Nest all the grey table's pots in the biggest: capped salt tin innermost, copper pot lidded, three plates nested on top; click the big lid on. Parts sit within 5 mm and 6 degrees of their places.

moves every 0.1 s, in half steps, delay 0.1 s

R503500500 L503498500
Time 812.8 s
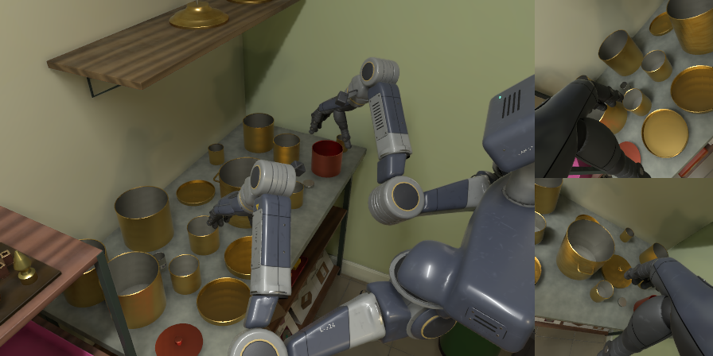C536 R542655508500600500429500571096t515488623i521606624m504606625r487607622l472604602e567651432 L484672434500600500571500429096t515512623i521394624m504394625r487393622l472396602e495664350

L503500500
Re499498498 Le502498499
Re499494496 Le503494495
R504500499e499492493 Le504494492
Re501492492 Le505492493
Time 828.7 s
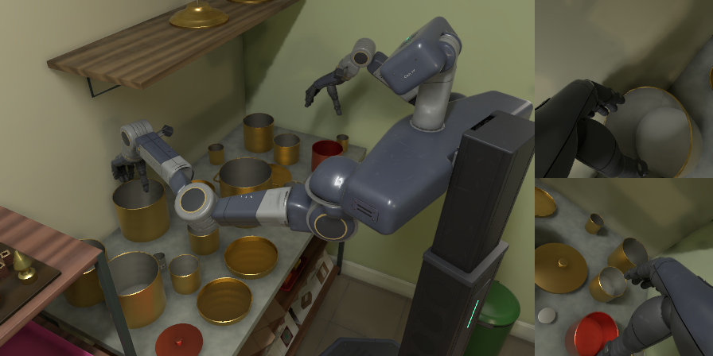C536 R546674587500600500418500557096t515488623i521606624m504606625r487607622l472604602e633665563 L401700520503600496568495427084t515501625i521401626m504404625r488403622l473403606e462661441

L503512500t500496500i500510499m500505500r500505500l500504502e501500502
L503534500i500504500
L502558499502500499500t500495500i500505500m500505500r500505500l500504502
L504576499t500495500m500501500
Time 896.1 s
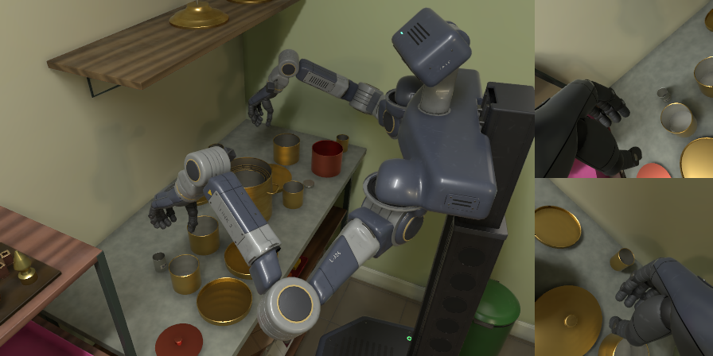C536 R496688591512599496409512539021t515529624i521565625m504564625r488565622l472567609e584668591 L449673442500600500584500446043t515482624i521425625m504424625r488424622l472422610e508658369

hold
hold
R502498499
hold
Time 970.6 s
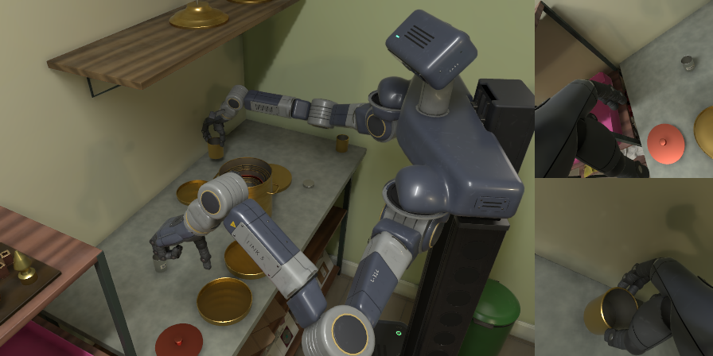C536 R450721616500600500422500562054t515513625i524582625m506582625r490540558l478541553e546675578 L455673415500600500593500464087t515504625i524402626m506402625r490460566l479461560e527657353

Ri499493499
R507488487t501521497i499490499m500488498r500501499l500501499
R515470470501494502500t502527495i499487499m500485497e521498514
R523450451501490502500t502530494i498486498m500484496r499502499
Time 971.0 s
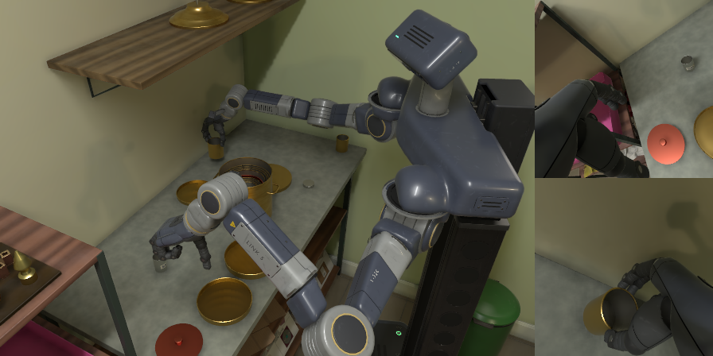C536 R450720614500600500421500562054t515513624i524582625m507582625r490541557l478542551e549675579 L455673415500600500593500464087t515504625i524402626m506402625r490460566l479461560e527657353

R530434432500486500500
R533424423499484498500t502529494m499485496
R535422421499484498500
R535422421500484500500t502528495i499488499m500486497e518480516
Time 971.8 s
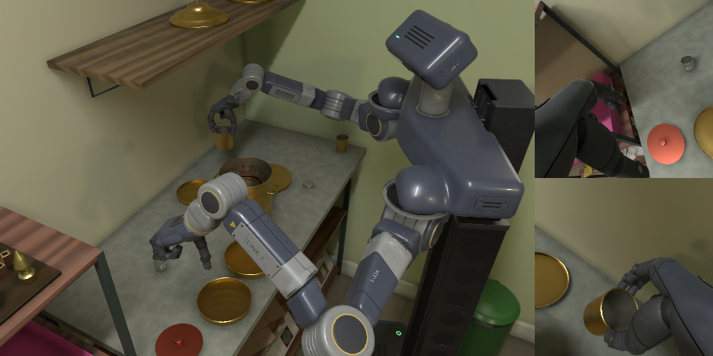C536 R463689582500600501409500542054t515512625i524581626m506582625r490543556l478542551e558669586 L455673415500600500593500463087t515504625i524402626m506402625r490460566l479461560e527658353

R541456406500482500500e497484502
R543474400499482498500e494494499
R545488395499482498500e488502494
R543496394499482498500e484504492
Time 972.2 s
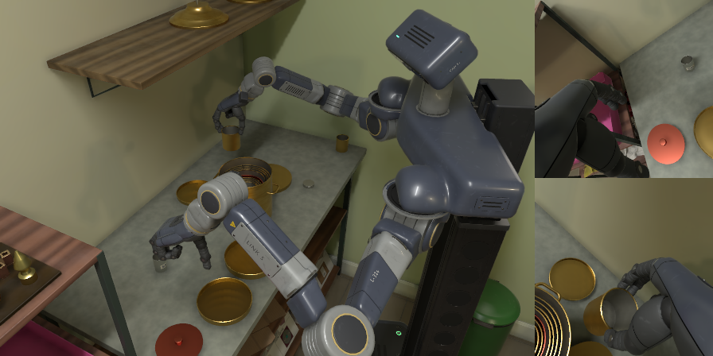C536 R472682561500600502405499530054t515512624i524581626m506582625r490543556l478542551e557668586 L455673414500600500593500464087t515504625i524402626m506402625r490460566l479461560e527658353

R542498395499484498500e477502490
R539504410500486500500e478504489
R530512435500488500500t502525496i498489499
R517514461499490498500
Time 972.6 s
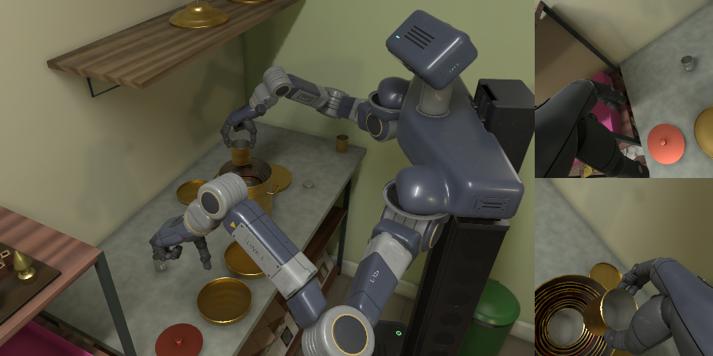C536 R481683539500600502402499518054t515512625i524581626m506582625r490543556l478542551e554669584 L455673414500600500593500464087t515504625i524402626m506402625r490460566l479461560e527657353

hold
R502500499
Rt501526495
hold
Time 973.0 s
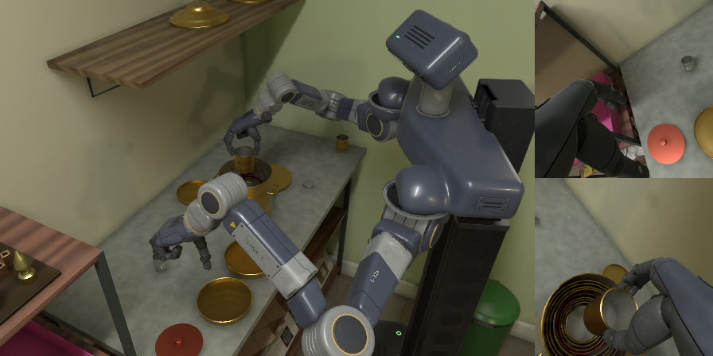C536 R481684537500600502401500516054t516512625i523581626m506582625r490543556l478542551e554670584 L455673414500600500593500464087t515504625i524402626m506402625r490460566l479461560e527658354

hold
R503522500t501528494i499487498m500486497
R503550500
R504568502
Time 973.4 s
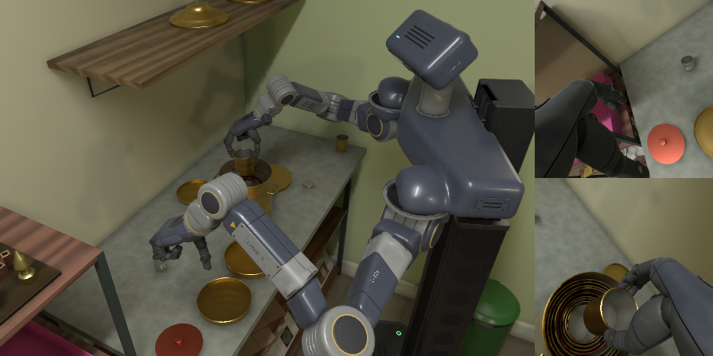C536 R482689537501600502401500516054t515513624i524581625m506582625r490543556l478542551e556674583 L455673414500600500593500464087t515504625i524402626m506402625r490460566l479461560e527658353

R504574502t501527495i498488499e532542495
R504568502e532536495
R503556500t501525496m500487498e525534493
R502552499e521532491
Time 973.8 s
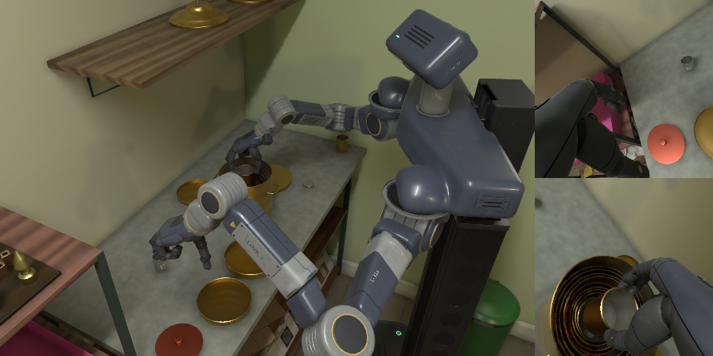C536 R482704537500600502401500516054t515513624i523581626m506582625r490543556l478542551e562683582 L455673414500600500593500464087t515504625i524402626m506402625r490460566l479461560e527657353

R502552499t500524496i499489499m501488497e519528492
R501540502
R503526500
R502512499t501525495m500487497
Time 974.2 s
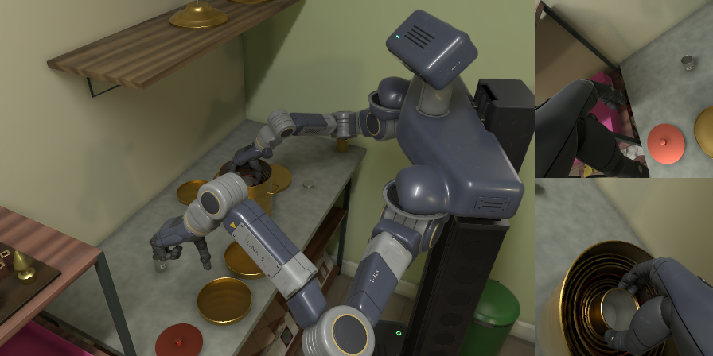C536 R482714537501600502401500516054t514512624i524581626m507582625r490543556l478542551e566688580 L455673414500600500593500464087t515504625i524402626m506402625r490460566l479461560e527658353

hold
R502498499498500501500t502526495i499488498
R503498500t502527495m500486497
hold
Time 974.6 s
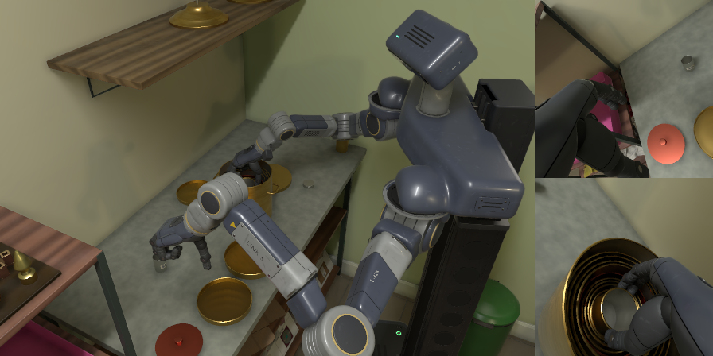C536 R482714537500600501401500516054t515513624i524581625m507582625r490543556l478542551e566688580 L455673414500600500593500464087t515504625i524402626m506402625r490460566l479461560e527657353

Ri498488499
Rt502526495
Rt501513499i499494500m500493499
Rt499500500i501500500m500499500
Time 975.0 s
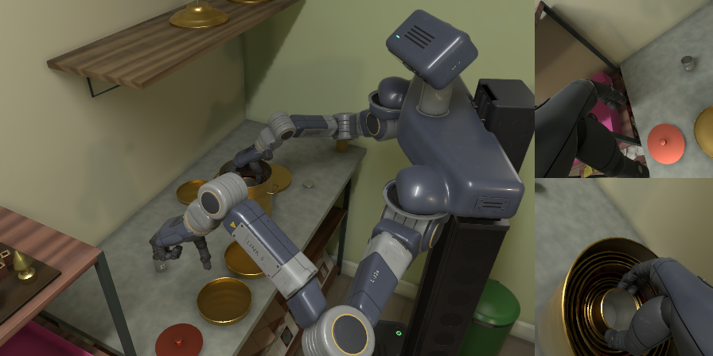C536 R482714537500600501401500516054t515512624i524582625m507582625r490543556l478542551e566688580 L455673414500600500593500464087t515504625i524402626m506402625r490460566l479461560e527657353

Rt500499500i500501500m500501500
Rt500498500i500503500m500503500
Rt500497500i500504500m500504500
Rt500495500i500505500m500505500r500499502l500499501
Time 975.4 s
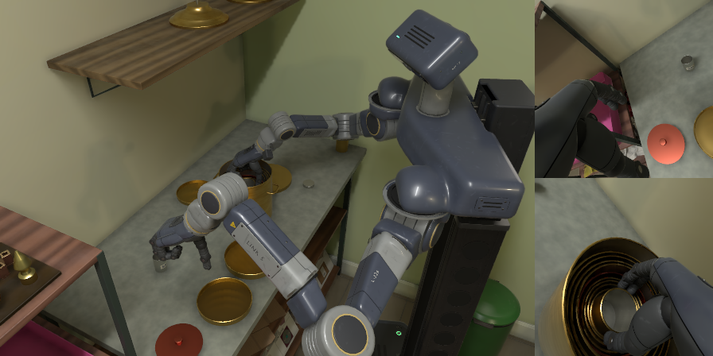C536 R482714537500600501401500516061t514509624i524585626m507585625r490543556l478542551e566688580 L455673414500600500593500464087t515504625i524402626m506402625r490460566l479461560e527657353

Rt500497500i500502500m500502500r501497503l501498505
Rr500498506l500499503
Rm499499500r500499504l501499505
Rl501499504
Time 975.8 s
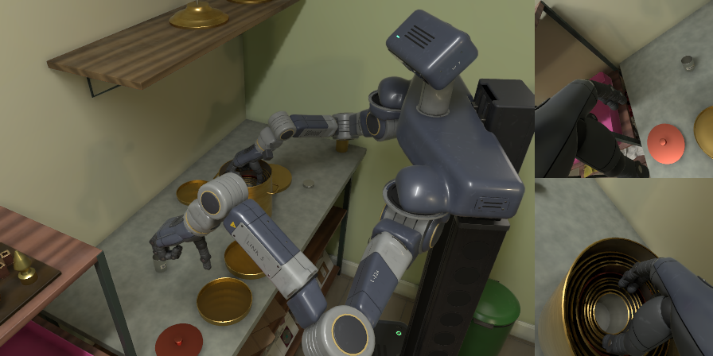C536 R482714537500600501401500516066t514506624i524587626m507587625r490540561l478540555e566688580 L455673414500600500593500464087t515504625i524402626m506402625r490460566l479461560e527657354

R503486500t501501500r500500502
R503462500r500500502l500500502
R502436499r500500502
R502412499r500500502l500500501e461448516
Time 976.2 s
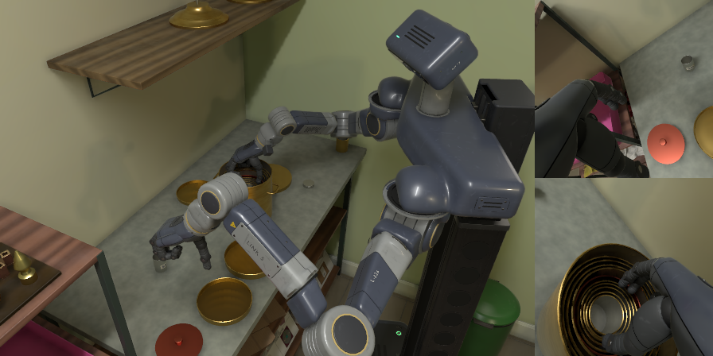C536 R482706537500600501401500516065t515507624i524587626m506587625r490540564l478540559e563685581 L455673414500600500593500464087t515504625i524402626m506402625r490460566l479461560e527657354

R500408513500504500500r500500502e464440516
R496422537500512500500
R491448563500522500500
R487476587500530500500
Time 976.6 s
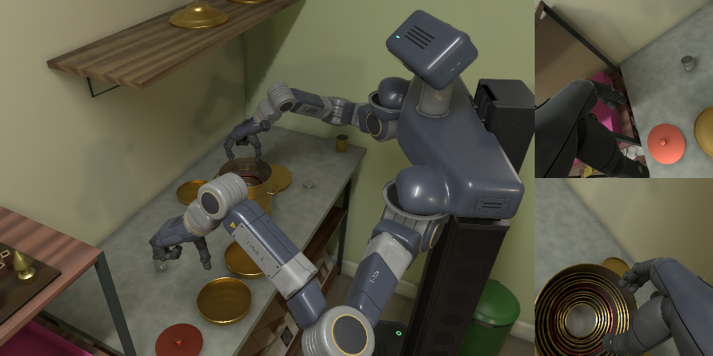C536 R480690545500600501403500525065t515507624i524587626m506587625r490540566l478539559e559675584 L455673414500600500593500464087t515504625i524402626m506402625r490460566l479461560e527658353

R486492601500536500500e519490511
R485498604500536500500e515486509
R485496604501536502500e511488507
R484496602501536502500e504488505
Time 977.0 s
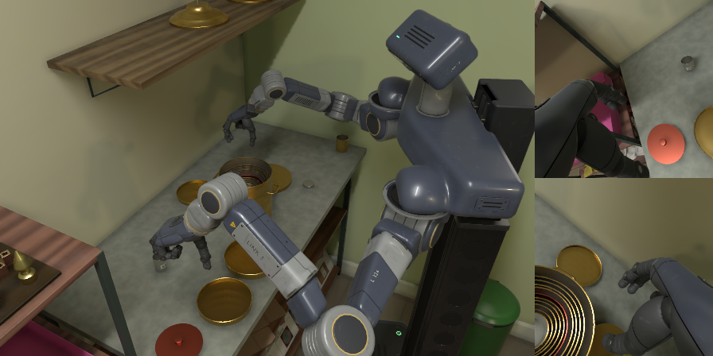C536 R477689567500600501413500550065t515507624i524587626m506587625r490540566l478539559e563672586 L455673415500600500593500464087t515504625i524402626m506402625r490460566l479461560e527658353

R484496602500536500500e498486504
R485496604500536500500e495484504
R486494601503536500500e488482502
R486494601503536500500e482480499
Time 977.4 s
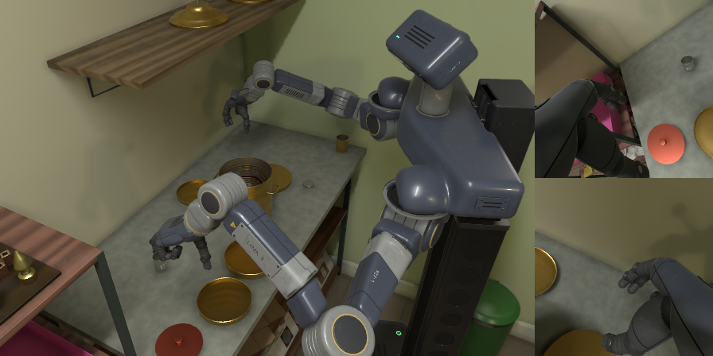C536 R473688590501600500430500572065t515507624i524587626m506587625r490540566l478539559e562669587 L455673415500600500593500464087t515504625i524402626m506402625r490460566l479461560e527657353

R487496590501532502500e482480499
R490498567501524502500
R494496541501514502500
R500496516501506502500
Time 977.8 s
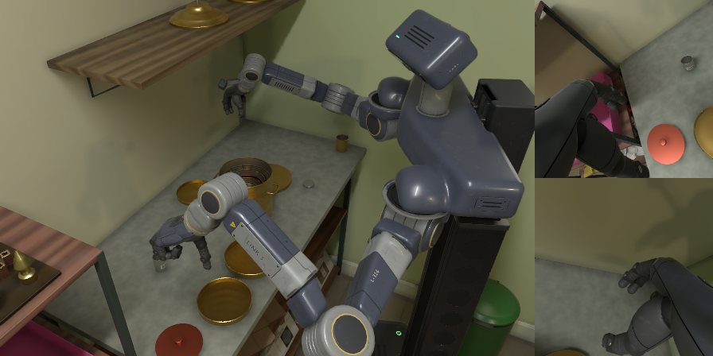C536 R471688606501600500445500583065t515507624i524587626m506587625r490540566l478539559e559666587 L455673415500600500593500464087t515504625i524402626m506402625r490460566l479461560e527658353

hold
hold
hold
B499502497
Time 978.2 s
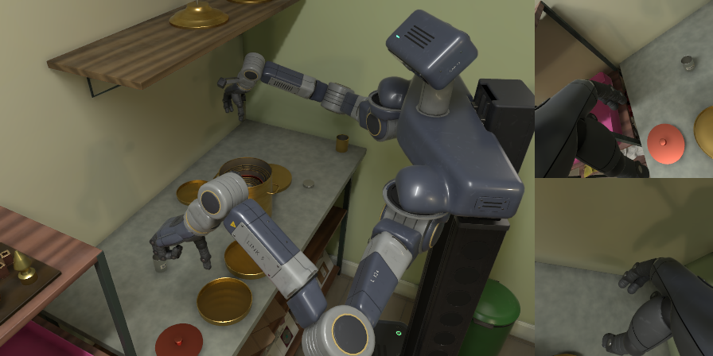C536 R471688606500600501445500584065t515507624i524587626m506587625r490540566l478539559e559666587 L455673414500600500593500464087t515504625i524402626m506402625r490460566l479461560e527658353

B498507487
B496513473
B494520459
B492526448
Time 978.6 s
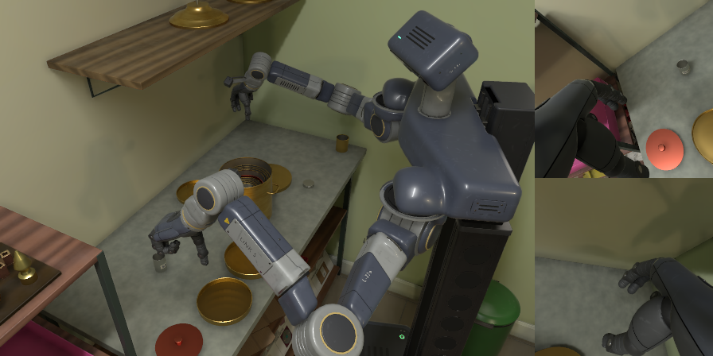C536 R483688610501600501452500588065t515507624i524587626m506587625r490540566l478539559e569666584 L453673420500600500590500457087t515504625i524402626m506402625r490460566l479461560e520658354

B491531439
B490534433
B490536429
B490536428
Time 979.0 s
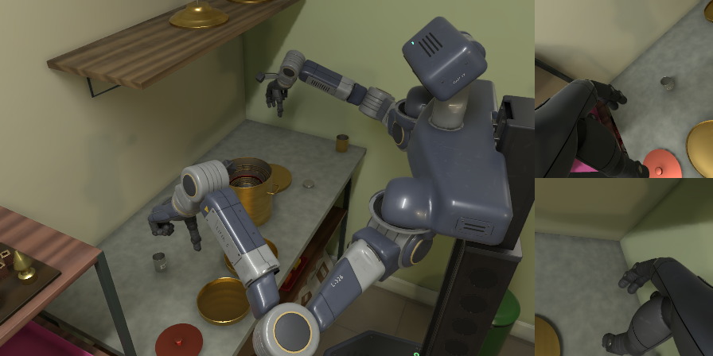C536 R517688615501600501470500596065t515507624i524587626m506587625r490540566l478539559e596666572 L449673435500600500579500439087t515504625i524402626m506402625r490460566l479461560e501658356

B490535430
B491533435
B492529442
B493524452
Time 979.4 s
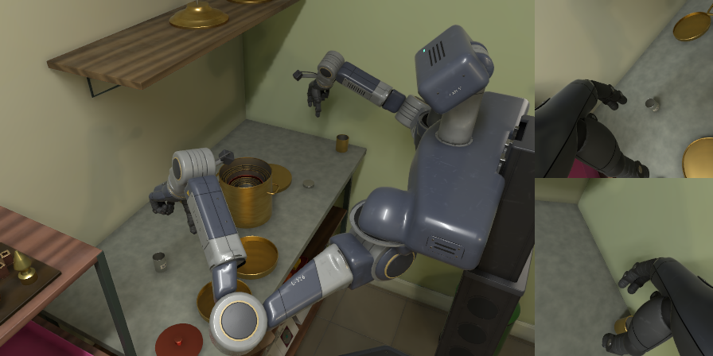C536 R550687612501600501490499600065t515507624i524587626m506587625r490540566l478539559e619666555 L448673450500600500566500425087t515504625i524402626m506402625r490460566l479461560e483657363

B494518464
B496511477
hold
hold
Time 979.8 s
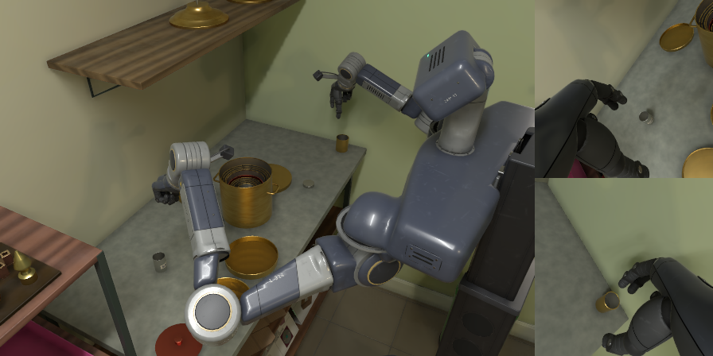C536 R563687610501600501498499600065t515507624i524587626m506587625r490540566l478539559e627666547 L448673455500600500560500420087t515504625i524402626m506402625r490460566l479461560e476657366

hold
hold
hold
hold
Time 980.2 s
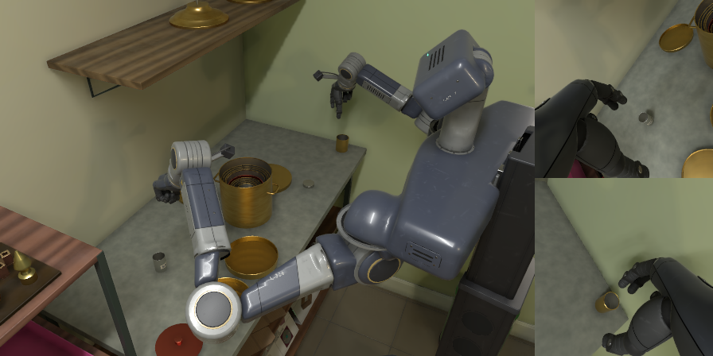C536 R562688611501600500498500600065t515507624i524587626m506587625r490540566l478539559e627666548 L448673456500600500560500420087t515504625i524402626m506402625r490460566l479461560e477657366

hold
hold
hold
R507514509t500503500i499499500m500499500
R515532522t500511500i499495500m500495499r500500499l501500499
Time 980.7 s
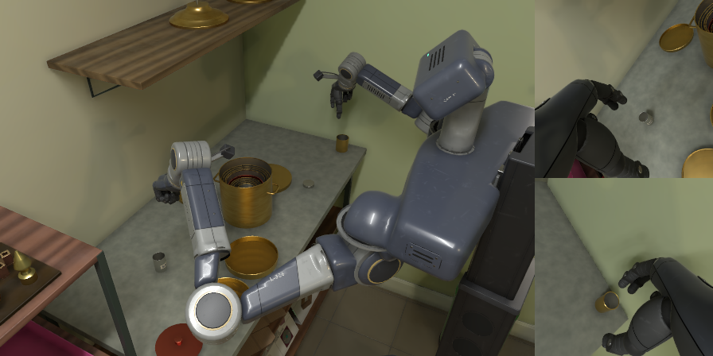C536 R562688611501600501498499600065t515507624i524587626m506587625r490540566l478539559e627666547 L448673456500600500560500420087t515504625i524402626m506402625r490460566l479461560e477658366

R521552537t500503500i500499500m500498500r500500501l501500500
R526564546t500511499i500494500m500493499r500501498l500500499
R530570550t500496500i500501500m500500501r500500501l500500501
R528570552i500501500m500501500e496518495
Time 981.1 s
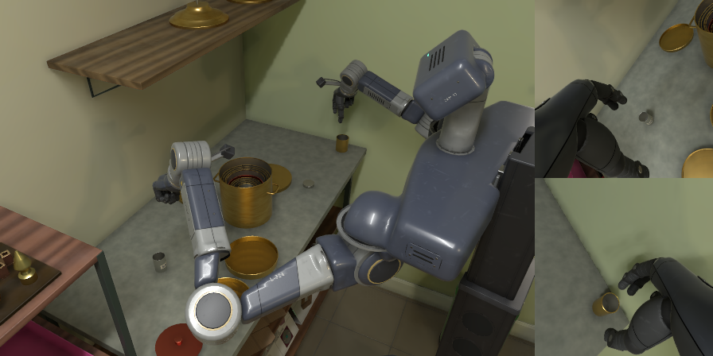C536 R567700619501600500498500600050t515516624i524582626m506581625r490540565l479539559e628672546 L448673456500600500560500420087t515504625i524402626m506402625r490460566l479461560e477658366

R527568550501500502500e492516496
R526566546e486514498
R521552537
R514536524
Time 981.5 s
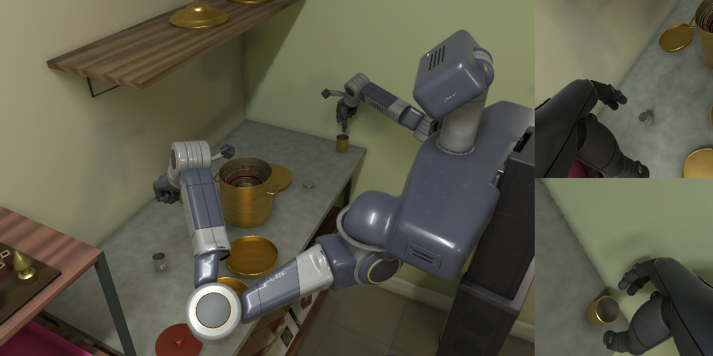C536 R573716630500600500498500600059t515510625i524584626m506584625r490540566l479539560e626675545 L448673456500600500560500420087t515504625i524402626m506402625r490460566l479461560e477657366

R507518512
hold
hold
hold
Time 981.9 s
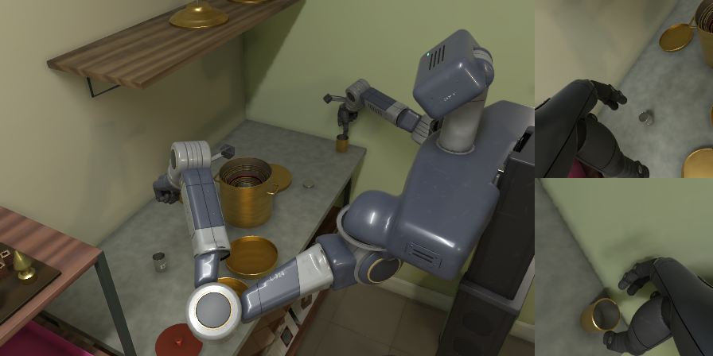C536 R574719633500600500498500600059t515510625i524584626m506584625r490540566l479539560e625675545 L448673456500600500560500420087t515504625i524402626m506402625r490460566l479461560e477657366

hold
hold
R502514499498502501500
R502528499
R502532499
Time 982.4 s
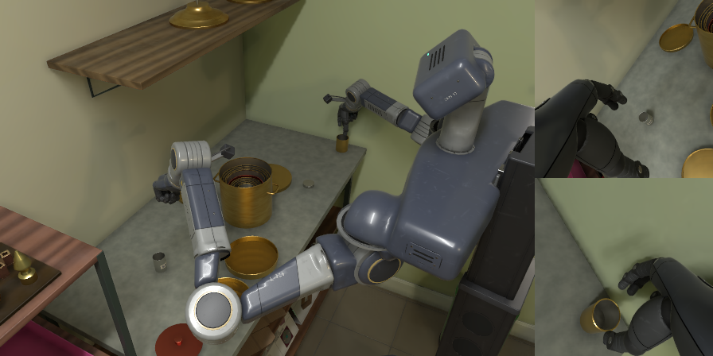C536 R574722633500600500499500600059t515510625i524584626m506584625r490540566l479539560e624676545 L448673456500600500560500420087t515504625i524402626m506402625r490460566l479461560e477657366

R500532497
R500528497
R502524499
R502514499
